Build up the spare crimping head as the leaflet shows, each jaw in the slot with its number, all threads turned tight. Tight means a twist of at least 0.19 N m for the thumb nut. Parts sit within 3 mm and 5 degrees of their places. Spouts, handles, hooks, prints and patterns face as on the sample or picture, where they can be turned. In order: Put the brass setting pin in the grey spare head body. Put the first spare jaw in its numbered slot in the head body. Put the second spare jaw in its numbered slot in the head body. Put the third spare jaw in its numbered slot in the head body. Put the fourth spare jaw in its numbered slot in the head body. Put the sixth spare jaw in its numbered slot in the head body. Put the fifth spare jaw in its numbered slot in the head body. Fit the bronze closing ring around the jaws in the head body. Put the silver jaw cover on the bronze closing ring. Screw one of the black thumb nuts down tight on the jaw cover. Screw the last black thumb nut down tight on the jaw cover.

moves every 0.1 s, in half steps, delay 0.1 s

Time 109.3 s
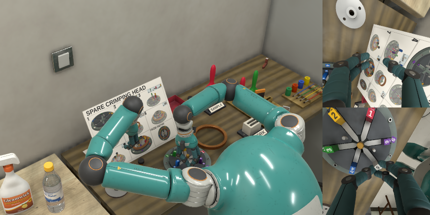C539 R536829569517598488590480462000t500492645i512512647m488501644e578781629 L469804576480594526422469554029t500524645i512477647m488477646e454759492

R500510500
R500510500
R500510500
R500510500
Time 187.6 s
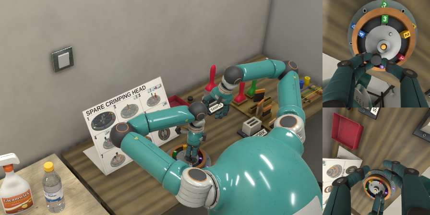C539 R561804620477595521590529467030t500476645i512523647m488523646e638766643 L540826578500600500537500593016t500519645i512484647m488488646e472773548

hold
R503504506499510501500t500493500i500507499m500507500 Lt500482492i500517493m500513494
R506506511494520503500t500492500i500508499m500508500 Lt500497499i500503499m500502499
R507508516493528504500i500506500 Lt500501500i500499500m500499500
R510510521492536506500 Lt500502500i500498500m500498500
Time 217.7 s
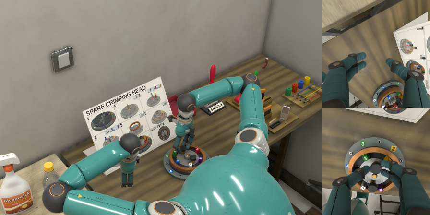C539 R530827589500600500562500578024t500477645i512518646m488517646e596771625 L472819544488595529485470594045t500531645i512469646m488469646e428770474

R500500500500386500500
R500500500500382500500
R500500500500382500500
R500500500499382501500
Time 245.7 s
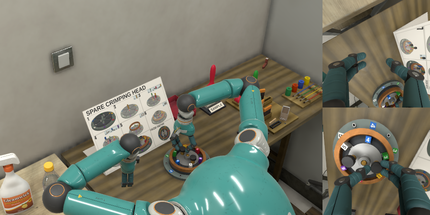C539 R530827589500600500417500556022t500478646i512517647m488517647e596774625 L472819544488595529485470594045t500531645i512469646m488469646e428770474

R500500500500538500500t500519493i500488495m500487494
R500500500500538500500t500529487i500480491m500479490
R500498500500538500500t500531484i500478489m500475488
R500498500500538500500i500478490
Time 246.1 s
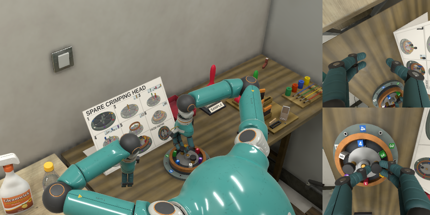C539 R530827589500600500437500577017t500481645i512515646m488516647e596774625 L472819544488595529485470594045t500531645i512469646m488469646e428770474

R499498501500538500500
R500500500500486500500
hold
hold
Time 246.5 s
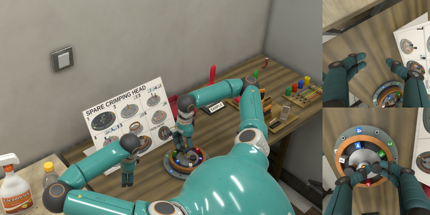C539 R530827589500600500440500580016t500482645i512515646m488515646e595774625 L472819544488595529485470594045t500531645i512469646m488469646e428770474

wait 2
Rt500516493i500488495m500487495 Lt500499500
Rt500499500i500499500m500499500 L501500501t500492498i500506499m500506499
Rt500499500i500501500m500501500 L516496507500504500500t500497500i500503500m500503500
Rt500498500i500503500m500502500 L531490514499510501500t500494499i500505499m500505499
R500498500t500497500i500504500m500503500 L545486522496516501500t500486497i500511498m500511498
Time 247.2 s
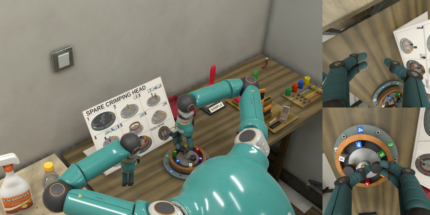C539 R530827589500600500440500580019t500480645i512516646m488516647e596774625 L473819545488595529485470594039t500527644i512471646m488472646e428770476

R500494500t500492500i500510500m500509500 L558484530496520501500t500498500i500502500m500502500
R500486500t500489500i500514500m500515499 L572480535496524501500t500506501i500497501m500497501
R500476500t500492500i500510500m500511500 L582480539496526501500t500509502
R496460507500502500500m500506500 L586482544497528500500i500497501
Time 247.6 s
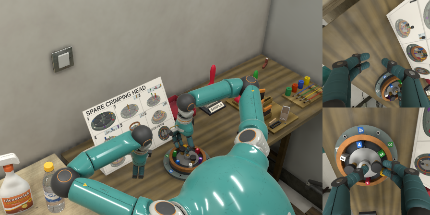C539 R530826589500600500440500580036t500472645i512525646m488525647e595774625 L486815551492596527500473596030t500523644i512476646m488476646e433768490

R490448518501506501500t500499500 L589484544496530501500e553484583
R480444534503516503500e497476497 L589488544493530501500e564482583
R472444548506524506500 L589494544487528501500e571488582
R465448561506530508500 L589498546484528501500e579490579
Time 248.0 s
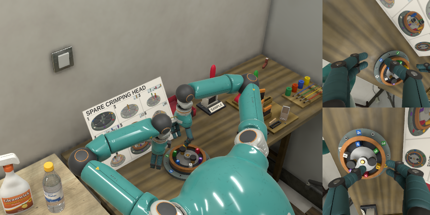C539 R528816593499600501445499583045t500468645i512530646m488531647e594770625 L506812561496597524522477595037t500528645i512473647m488473646e445765509

R461456568506534508500 L589506546482530501500
R461466568506532508500 L588508545482530501500
R462476561504530507500 L588514542482528501500
R473484547504526507500 L576520539484526499500
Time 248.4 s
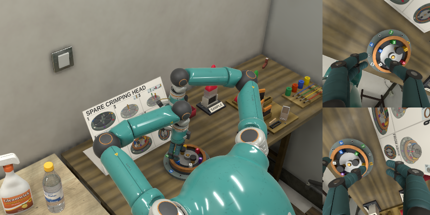C539 R519806607494600505466493594045t500468645i512530646m488531647e592766624 L525812571499599511543491590037t500528645i512473647m488473646e463764526

R482490533504520507500 L561526532487522499500
R486496523503512506500 L538538518493514499500
R489502517 L520546508
R493504510 L507540504
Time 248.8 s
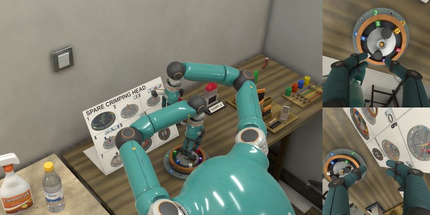C539 R514803616491599509481490598045t500468645i512530646m488531647e590766624 L539818578500600500557500582037t500528645i512473647m488473646e479767534

L501530501
L500516500
hold
hold
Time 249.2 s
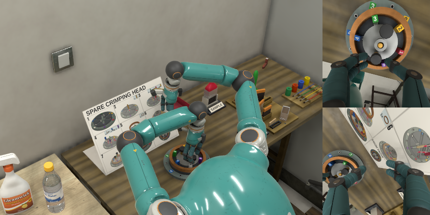C539 R513804617490599509481490598045t500468645i512530646m488531647e589767625 L540825578501600500557499582037t500528645i512473647m488473646e479771535

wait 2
L499502499t500496500i500505500m500504500
hold
L500504500500502500500t500496500i500505500m500504500
L499504501t500496500i500505500m500504500
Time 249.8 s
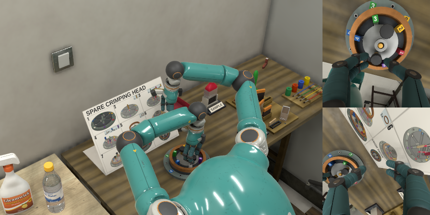C539 R513804617490599509481489598045t500468645i512530646m488531647e589767625 L540825578501600501557499582034t500526645i512475647m488475646e479771535

Lt500496500i500505500m500504500
L500500500500502500500t500496500i500505500m500504500
L500500500500506500500t500496500i500505500m500504500
L500500500500510500500t500501500i500505500m500504500
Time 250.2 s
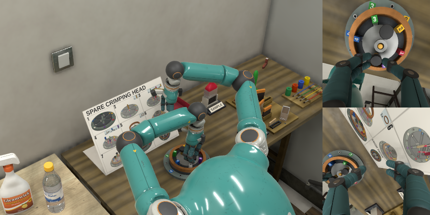C539 R513804617490599509481489598045t500468645i512530646m488531647e589767625 L539826578501600501558499582024t500521645i512481647m488479646e479772535

L499500499500520500500i500500499m500504500
L501500499500530500500i500500499m500504500
L500500500500536500500m500504500
L500500500500538500500t500494498i500506499m500503499
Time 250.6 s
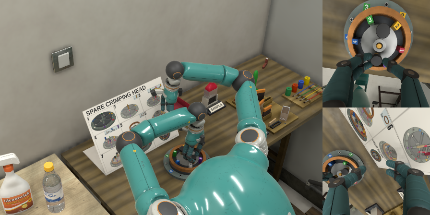C539 R513804617490599509481489598045t500468645i512530646m488531647e589767625 L539826578501600501569499572022t500522645i512482647m488484646e479772535

L500500500500536500500t500484495i500513496m500510496
L501500501500536500500t500477491i500519493m500515493
L500500503500538500500t500478490i500519492m500516493
L499500501500538500500t500476489i500522491m500518492
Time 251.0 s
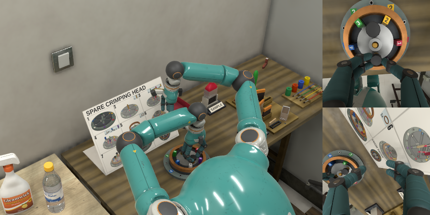C539 R513804617490599509481489598045t500468645i512530646m488531647e589767625 L540826578501600501587499550017t500519645i512483647m488486646e479772535

L499500501500538500500t500474487i500524489m500519491
L500500500500490500500t500473485i500525488m500520490
L500500500500476500500
Lt500473486
